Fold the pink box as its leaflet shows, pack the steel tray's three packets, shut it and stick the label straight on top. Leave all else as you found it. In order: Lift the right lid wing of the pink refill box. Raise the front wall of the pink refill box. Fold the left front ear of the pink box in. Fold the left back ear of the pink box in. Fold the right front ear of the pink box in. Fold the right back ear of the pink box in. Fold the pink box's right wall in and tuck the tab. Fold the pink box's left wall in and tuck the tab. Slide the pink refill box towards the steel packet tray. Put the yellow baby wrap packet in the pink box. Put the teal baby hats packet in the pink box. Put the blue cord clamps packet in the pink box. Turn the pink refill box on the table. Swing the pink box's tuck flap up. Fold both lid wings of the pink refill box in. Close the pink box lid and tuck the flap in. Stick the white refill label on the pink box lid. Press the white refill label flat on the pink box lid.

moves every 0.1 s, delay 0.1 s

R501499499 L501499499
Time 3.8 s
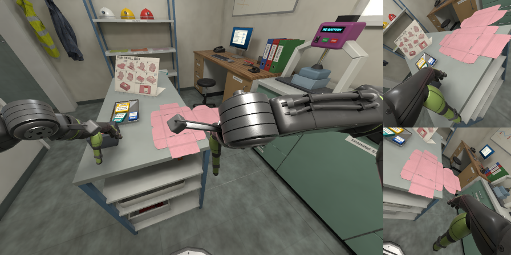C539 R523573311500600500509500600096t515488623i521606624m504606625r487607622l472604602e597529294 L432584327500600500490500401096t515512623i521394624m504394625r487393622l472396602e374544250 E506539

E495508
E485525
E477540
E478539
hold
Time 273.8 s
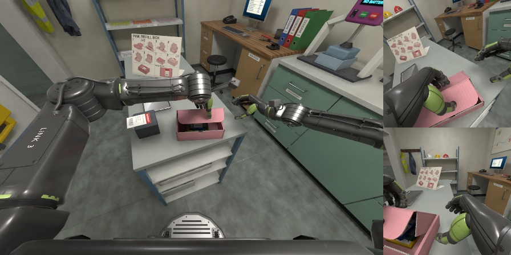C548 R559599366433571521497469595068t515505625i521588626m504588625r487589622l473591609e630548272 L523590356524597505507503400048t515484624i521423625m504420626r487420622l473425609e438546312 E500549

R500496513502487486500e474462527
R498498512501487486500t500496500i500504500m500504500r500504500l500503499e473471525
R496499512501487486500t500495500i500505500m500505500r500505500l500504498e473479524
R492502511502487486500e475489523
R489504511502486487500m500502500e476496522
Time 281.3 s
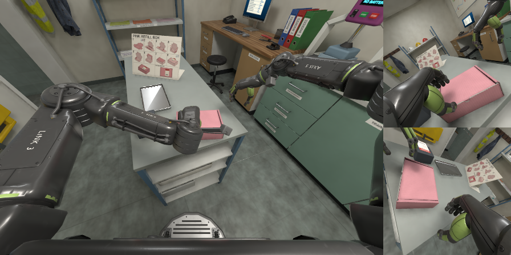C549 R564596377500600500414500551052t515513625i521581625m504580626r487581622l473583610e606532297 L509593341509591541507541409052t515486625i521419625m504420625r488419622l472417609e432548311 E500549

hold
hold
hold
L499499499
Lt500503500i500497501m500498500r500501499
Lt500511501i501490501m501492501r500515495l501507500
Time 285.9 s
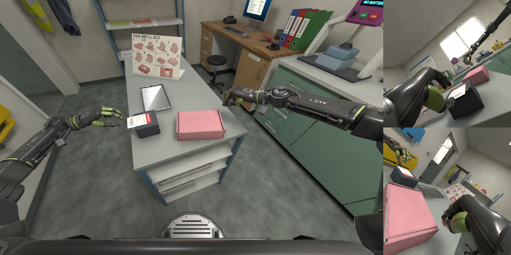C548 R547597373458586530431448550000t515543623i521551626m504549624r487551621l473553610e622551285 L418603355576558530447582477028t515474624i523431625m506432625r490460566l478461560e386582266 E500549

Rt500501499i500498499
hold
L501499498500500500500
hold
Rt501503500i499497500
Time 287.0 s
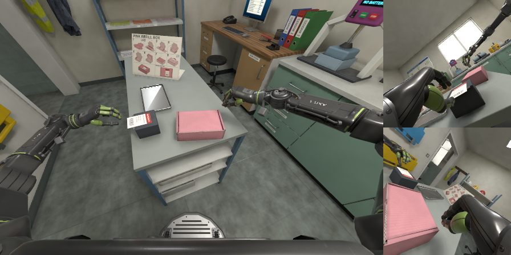C548 R547597373457585531431447550000t515541624i521551626m504549625r487551621l473553610e622552285 L417603356577557529446582480028t515474624i523431625m506432625r490460566l478461560e389582271 E500549

Lt500499500i500501500m500501500
L503502499t500496500m500502500
L506506500t500499500m500501500
L509511501
L511513502500499500500t500501500i500502500m500501500
L514511503t500497500i500501500
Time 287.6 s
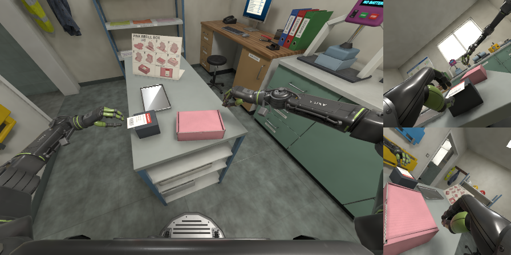C548 R547597373457585531431447550000t515541624i521551626m504549625r487551621l473553610e622552285 L420607356577557529446582479025t515473624i523432625m506433625r490460566l478461560e390583272 E500549

L516505504t500499500i500502500m500502500
L515502504t500496500i500504500m500505500
L513500503t500496500
Ri500497499 L509500502i500504500m500505500
L504499500501500500500t500496500i500504500m500505500
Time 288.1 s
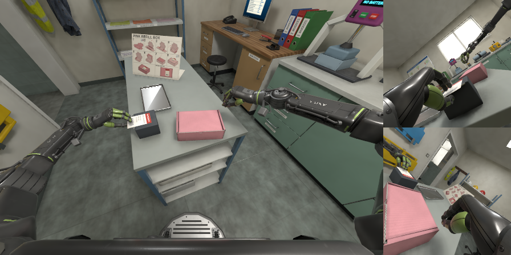C548 R547597373457585531431447550000t515541624i521551626m504549625r487551621l473553610e622552285 L427610359576557529447582479016t515469624i523437625m506438625r490460566l478461560e392586273 E500549

Lt500497500i500504500m500505500
Lt500496500i500505500m500505500
Lt500496500i500505500m500505500
Rt500503499 Lt499496500i500505500m500505500
Lt499496500i500505500m500501500
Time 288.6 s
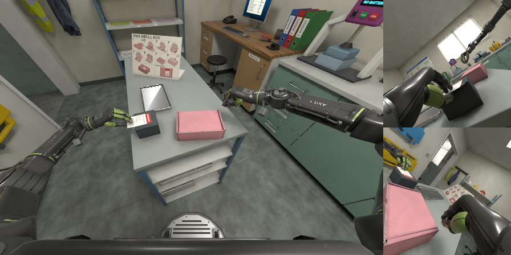C548 R547597373457585531431447550000t515541624i521551626m504549625r487551621l473553610e622552285 L427610359576557530447582479004t516464624i523444625m506445626r490460566l478461560e392586273 E500549

L501499499t500501500i500505500m500500499
Rt501503499 Lt501495498i500502499m500504498
Lt501489496i499503498m499507497r500500497l501500498
Lt501484494i498505497m499508497
Lt501487495r500500497l501500497
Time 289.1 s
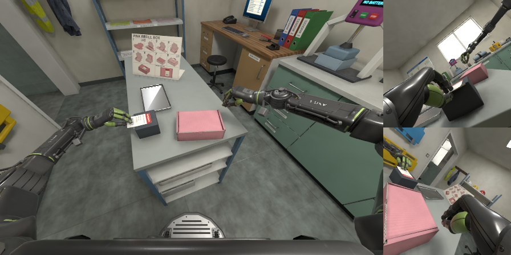C548 R547597373457585531431447550000t515541624i521551626m504549625r487551621l473553610e622552285 L427609359577557530447582480000t515461624i524446625m506446625r490460565l479461558e392586273 E500549

Lt502490496i499506497m499509496r500500497l501500497
Lt502490497r500500497
Lr500500497l500500498
L500499499i499505498r500500497l500500498
L500496499
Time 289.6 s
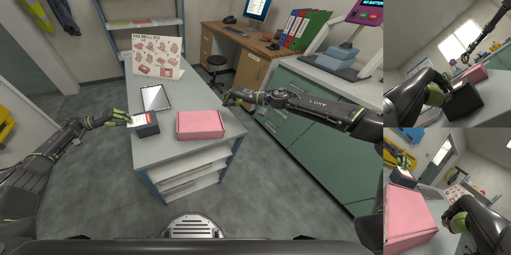C548 R547597373457585531431447550000t515541624i521551626m504549625r487551621l473553610e622552285 L427609359577557530447582480000t515460623i523447624m506446625r490460560l479461555e392586273 E500549

L499491498r500499498l500499498
L497487498
L495482497
Ri500498499 L495479497t501490496r500499499l500499499
L497475498500500501500
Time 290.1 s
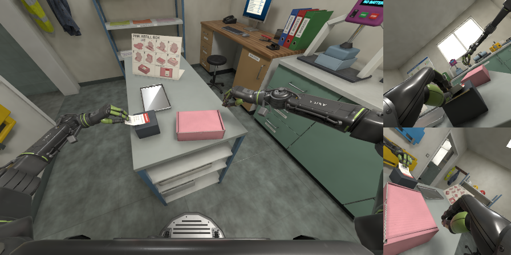C549 R547597373457585531431447550000t515541624i521551626m504549625r487551621l473553610e622552285 L426603359576557530447582479000t516459623i523447624m505449625r490460558l479460552e390584271 E500549

L497471499499500502500
L499466499498499503500i499505498r499499499l500499499
L502463499498499505500
L512466500499496505500
L524476500499491504500r500498499
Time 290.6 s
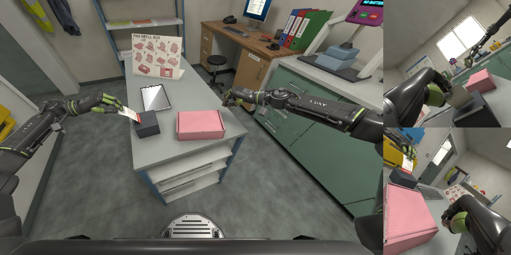C548 R547597373457585531431447550000t515541624i521551626m504550625r488551621l473553610e622552285 L426587359572562529442578477000t516459623i524447624m505449624r490458556l478458551e385576269 E500549

L536487500499487502500
L545494501499483501500
L550498502499481501500
L550499502499481501500
Rt501503499i499497499 L541498501500485500500
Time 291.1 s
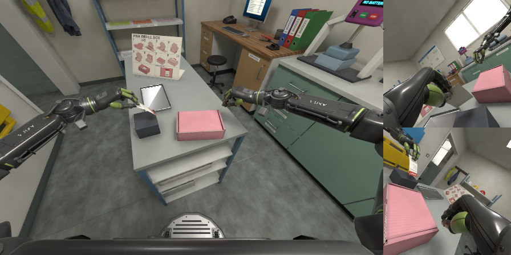C548 R547597373457585531431447550000t515541624i521551626m504550625r487551621l473553610e622552285 L447583361560566545448575458000t516459623i524447624m505449624r490457556l478458551e380572261 E500549

L526498500501490500500
L517499500500493500500
R500499499 L516499500500494500500
L517498500500494500500
L518498500500494501500
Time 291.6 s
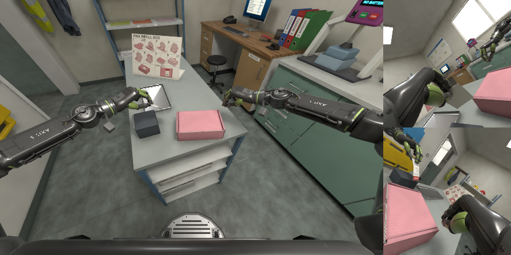C548 R547598373457585531431447550000t515541624i521551626m504550625r487551621l473553610e622552285 L459583362551567554456575450000t516459623i524447624m505449624r490457556l478458551e379567263 E500549

L519497500500493501500
Ri500497499 L522498500500492500500t500490497m500506497
L524500500500491500500
L526500500500490501500
L532499502499487501500
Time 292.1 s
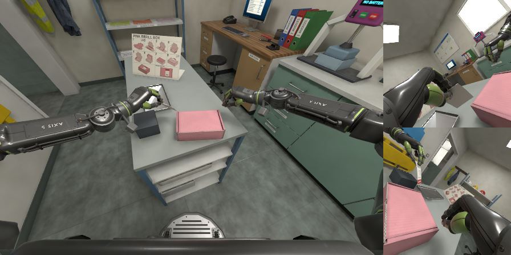C548 R547598373457585531431447550000t515541624i521551626m504550625r487551621l473553610e622552285 L471582363543567561464574444000t515459624i524447624m506449625r490457556l478458551e382552273 E500549

L542498503499484501500
L549499503499482502500e548492553
L552499504500481502500e561494555
L552498504500480501500e571499551
L551497504500480501500e574506542
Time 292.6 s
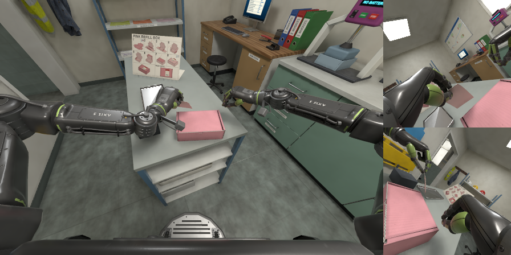C549 R547598373457585531431447550000t515541624i521551626m504550625r487551621l473553610e622553285 L494583365521569569481572433000t515459624i524447624m506449625r490457556l478458551e403547297 E500549

L550497503500481501500e579508533
L548498503500481500500e577509523
L540496502500484500500e566507514
L528500500499489500500e547507506
L514497500500494500500
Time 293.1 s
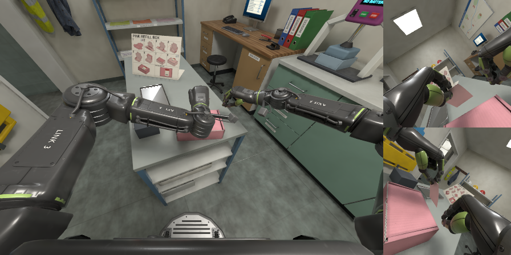C549 R547598373457585531431447550000t515541624i521551626m504550625r488551621l473553610e621552284 L517583367497571570503570429000t515459624i524447624m506449625r490457556l478458551e441550313 E500549

hold
L499498500
hold
hold
hold
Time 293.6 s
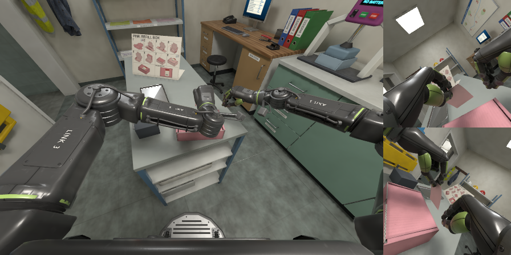C549 R547598373457585531431447549000t515541624i521551626m504550625r488551621l473553610e622552285 L520583367495571570505570429000t515459624i524447624m506449625r490457556l478458551e448550313 E500549

hold
Ri500497499 L498499499
L497499499
hold
Lt499490496
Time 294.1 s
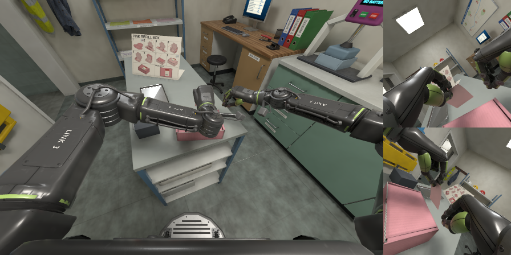C549 R547598373457585531431447550000t515541624i521551626m504550625r488551621l473553610e621552285 L519583367495571570505570429000t515459624i524447624m506449625r490457556l478458551e448550313 E500549

hold
L499500498
L499505494500501501500
L500511491500502502500
L499516490500502503500
L499518490500502503500
L500517489e502506500
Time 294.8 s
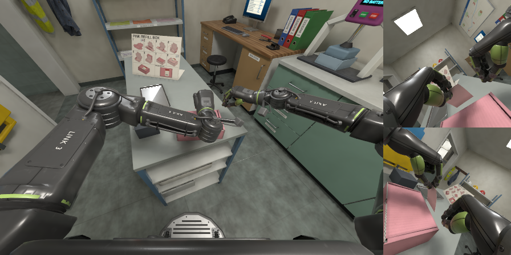C549 R547598373457585531431447550000t515541624i521551626m504550625r488551621l473553610e621552285 L519587365494571570501570429000t515459624i524448624m506449625r490457556l478458551e448553313 E500549

L500515488
L500514487
L500516486m500506496
L500518485
L500518486
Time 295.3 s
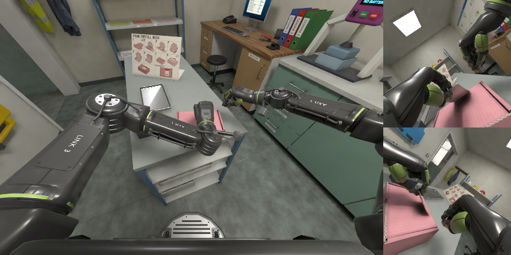C549 R547597373457585531431447550000t515541624i521551626m504550625r488551621l473553610e621552285 L520596359494571570500570429000t515459624i524447624m506449624r490457556l478458551e449558313 E500549

L500518489m499506497e504509499
L499515491
L499510494
L499505497
L499501498
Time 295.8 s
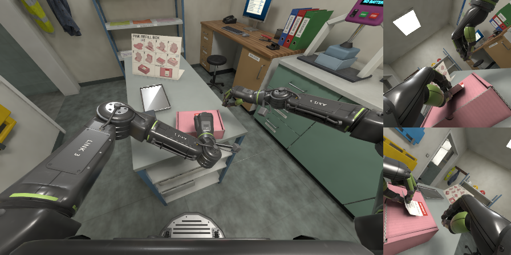C549 R547598373457585531431447550000t515541624i521551626m504550625r488551621l473553610e621552285 L520605354494571570500570429000t515459623i524447624m506449624r490457556l478458551e452563312 E500549

hold
hold
R497499499
R489502499
R479506499
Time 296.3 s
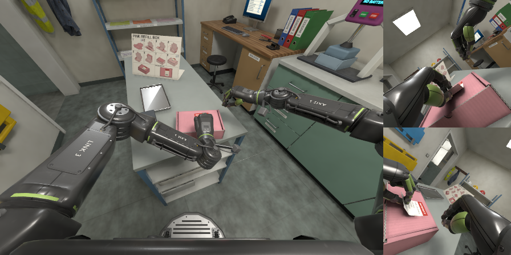C549 R547598373457585531431447550000t515541624i521551626m504550625r488551621l473553610e621552285 L520606353493571570500570429000t515459623i524447624m506449624r490457556l478458551e452564312 E500549

R468510500
R461513500
R458514500
R460514500500500500500
R468514500
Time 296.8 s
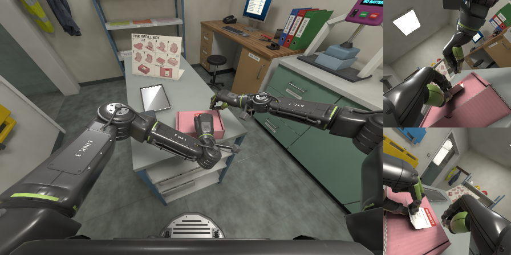C549 R530604373457585531431447549000t515541624i521551626m504550625r488551621l473553610e614554293 L520606353494571570500570429000t515459623i524447624m506449624r490457556l478458551e452564312 E500549

R478515499
R486515498
R491515498
R494512499
R495513498i499496499 Lt500492497i499504499m500505498
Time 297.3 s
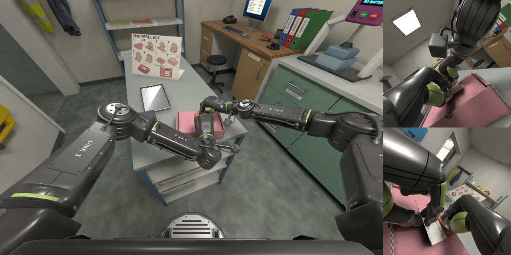C549 R519612374457585531431447549000t515543623i521552626m504550625r488551621l473553610e607560297 L520606353493571570500570429000t515459623i524447624m506449624r490457556l478458551e452564312 E500549

R495512498t502510496i499490496m501496498 Lt500497499i500501499m500502499
R496511499t503519491i498483493m501493497 Lt500501500i500499500m500499500
Rt502515492i498484493m501492497r500496500l500496500 Lt500503500i500497500m500496500
Rt502510495i498488495m500494498 Lt500505500i500495500m500495500
Rt501504499i499491497m500496500 Lt500513500i500489500m500487500r500502504l501502504
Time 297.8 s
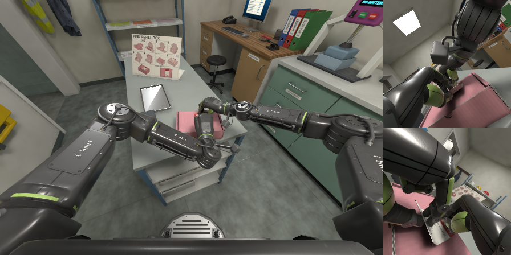C548 R518613375456584532432446549000t515548621i521553626m504550624r487550621l472552610e606562299 L520606354494571570500570429000t515461624i524446624m506447624r490457556l478458551e452564313 E500549

Rt501500501i500493498m500498501 Lt499514501i500490501m500489501r500501503l500501503
Lt499513500r500502506l501502506
L499499499t499509500l500501503
Lt499506500m500499500r500500504l500500503
L500499498500501499500r500500502l500500502
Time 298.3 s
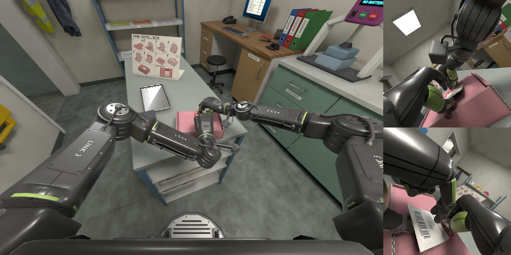C548 R518613374456584532432446549000t515548622i522554627m504549624r487547621l472549610e606562298 L520606354493571570500571429026t515476624i524435625m506435625r490459562l478461556e452564313 E500549

Lt499502500r500500502l501501502
Lt499500500r500500502l501500501
Rt501499500 Lt500497500r500500502l501500501
Ri499493498 L499499498t501495500r500501501
L499498495t501495500r500501501l500500501
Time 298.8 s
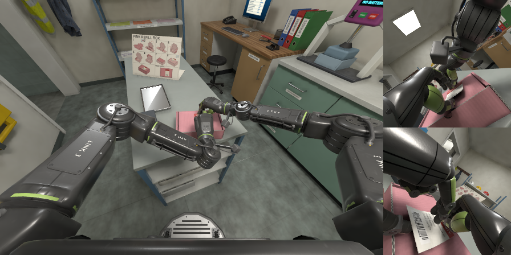C548 R518613375456584532432446549000t515547622i522554627m504549625r487547621l472549610e606562299 L520606354495571570500571429028t514478624i524435625m506434625r490459565l479461559e452564313 E500549

Rt500499500i499494498 L499497491
L500496488
L500495486
Rt500499500 L500494483e506498500
Ri500496499 L499492480
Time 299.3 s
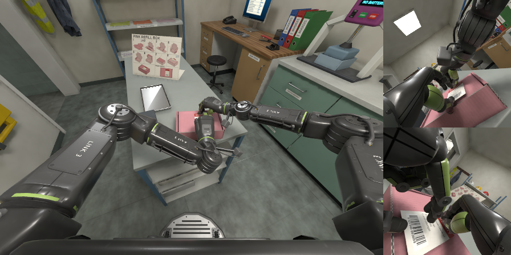C548 R518613375456584532432446549000t515546621i522552626m504548624r487547621l472549610e606562299 L521605349495571570500571429023t515473624i524435625m506434625r490460566l479461560e452564313 E500549

Rm500500501 L495486478
Rt500499500i500497499 L492482478e487525495
L489481482e476564482
Rt499498500 L484483487e476564478
Rm499500501 L482484490501499500500e483544481
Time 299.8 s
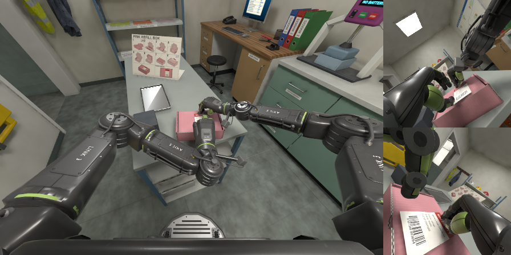C548 R518613375456584533432446549000t515546621i523552626m504548624r487547621l472549610e606562299 L519598338495571570499570429023t515473624i524435625m506434625r490460566l479461560e448576310 E500549

L486485491e491529485
Rt499499500i500498500 L490488493e495521488
L493492496e497513492
Rt500498500 L496497498e499506496
hold
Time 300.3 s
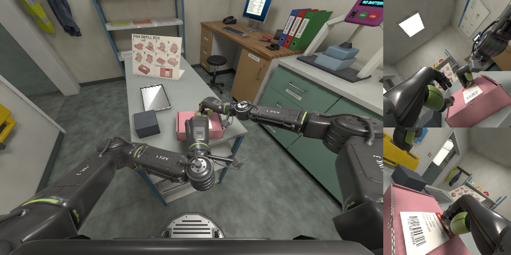C548 R518613375456584533432446549000t514545620i523552626m503548624r487547621l472549610e606562299 L512591334494571570499570429023t515473624i524435625m506434625r490460566l479461560e443591303 E500549

hold
hold
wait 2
Rt499499501 L499500501
hold
Rm501500501
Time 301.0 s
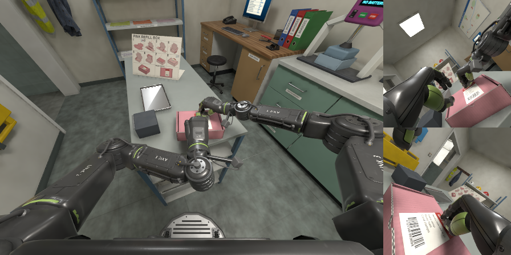C548 R518613375456584533432446549000t514545620i523551626m503548624r487547621l472549610e606562299 L512591334494571570499571429023t515473624i524435625m506434625r490460566l479461560e443591302 E500549

Rm501499501
hold
R499510497t499499500
R499506495
R499501491
R499498484t499497501i499499500m500499500
R500496478t500500501i499497499m500498499
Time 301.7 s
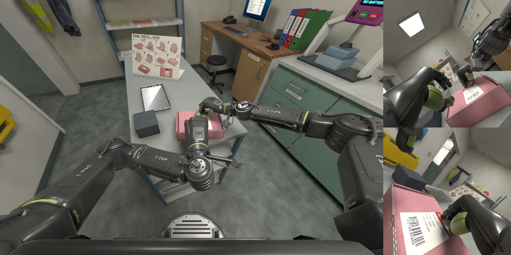C548 R518612373457584532431446549000t514544620i523551626m503550626r487547621l472549610e607560298 L512591334494571570499570429023t515473624i524435625m506434625r490460566l479461560e443591302 E500549

R500499477t500501501
R500503481t501503500i499496499m501499499r500504500l500504500
R500508489t501505500
R500511495t501502501m501497499r500499500l500499500
Ri498495498
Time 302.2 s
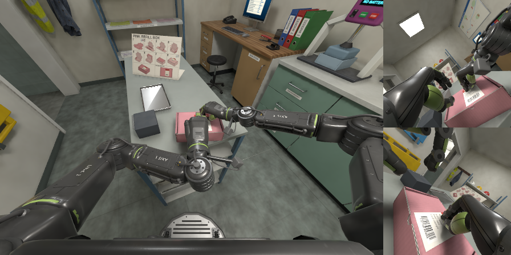C548 R519613365457584532432446549000t514547621i523552626m504552626r488550621l472552609e612560294 L512591333494571570499571429023t515473624i524435625m506434625r490460566l479461560e443591302 E500549

R498507495
R499502490
R499497485t502500501i499493498
R500496480
R501497478t502502500m500497498r500504500l500503500
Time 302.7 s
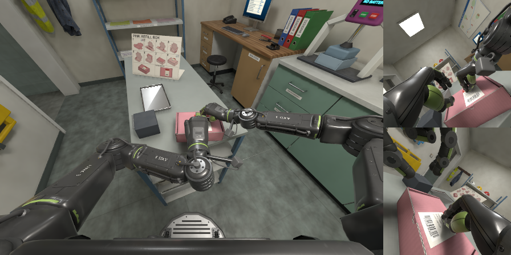C549 R519612361457585531431447549000t514546622i522553626m504551626r488547621l472549609e613558293 L512591333494571570499570429023t515473624i524435625m506434625r490460566l479461560e443591301 E500549

R501504483t502501500i499496498m500499498l500504500
R499509491
R499510496t502502499i499495498m501498498
R498511497t503503499i499493497m501496498
Rt503500500m501493498r500496500l500496500
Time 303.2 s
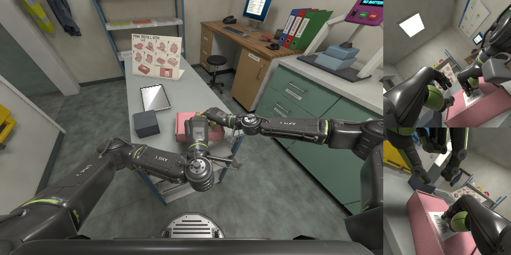C548 R519613355456584532432446549000t513548622i522552626m504553626r488550621l472552609e616558291 L512591333494571570499571429023t515473624i524435625m506434625r490460566l479461560e442591302 E500549

hold
Rm500493498r500497500
hold
hold
hold
R499505498 L495496498t500511500i500488500m500488500
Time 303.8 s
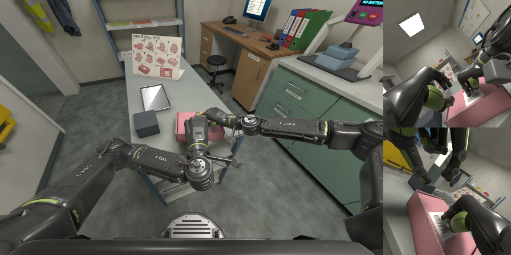C548 R519613355456584533432445549000t512548622i522550626m503552626r487547621l472548609e616559291 L512591334494571570499570429023t515473624i524435625m506434625r490460566l479461560e443591302 E500549

R500498498 L491492497t500514500i500485500m500485500e496504496
R502487497 L487487496m500488500e495509492
R507476495t503502500i499496499r500501500l500501500 L485484493t500506500e495512490
R519469493t503496501i500504501m500505500r499508502l498506501 L484483491e496513489
R532468490t502481502i501519502m500516501r499519502l497520502 L484483491501499500500e497512490
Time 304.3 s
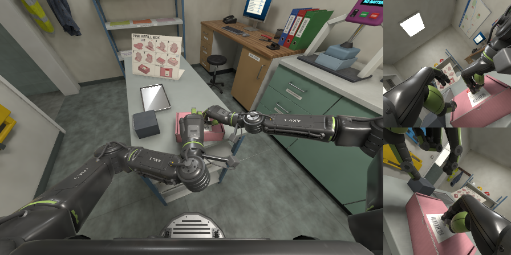C549 R521608353457585531431447549000t513544623i521549625m503550626r487547621l472549609e618553289 L507587331494571570499570429051t515486624i524420625m506420625r490460566l479461560e440595299 E500549

R540467488t502471502i500527501m500530502r499529501l499528501 L484483492e498512491
R542468487t501474501i499525499m501520500r500525499l502526498 L485484493e498511491
R539471488i499515498m501511498r501515498 L485485494e499511491
R533474490t500494499m500505498 L486487495e501509492
R521483493 L490492497e501506495
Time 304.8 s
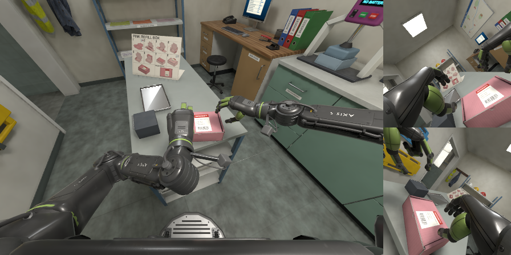C548 R541592348456584531432446550046t515515625i521578626m504576626r487579622l472580609e629541272 L499578328494571571499571429052t515487624i524420625m506420625r490460566l479461560e439601294 E500549

R510491496i500501500 L495495498e502502498
Rm500501500r500501500
hold
hold
hold
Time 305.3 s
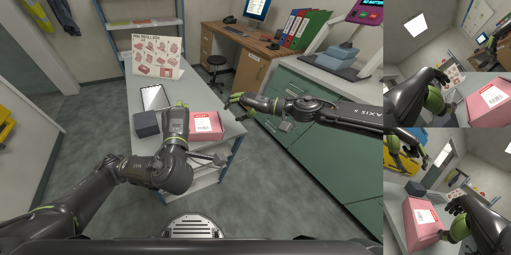C548 R548587347456585531431447550051t515513624i521580625m504580626r487581621l472582609e632539266 L497576327494571570500571429052t515487624i524420625m506420625r490460566l479461560e439603293 E500549

hold
hold
R498498499 L499499498
L499498498
hold
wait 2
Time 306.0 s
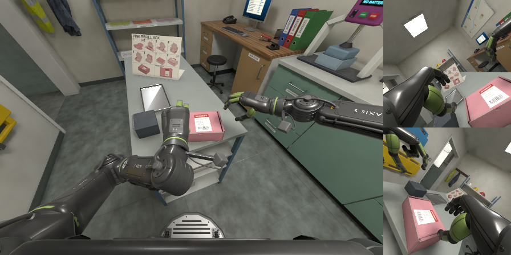C548 R547587347457585531431447550051t515513624i521580626m504580626r487581621l472582609e632538267 L497576327494571571500571429052t515487624i524420625m506420625r490460566l479461560e440603293 E500549

hold
hold
hold
hold
hold
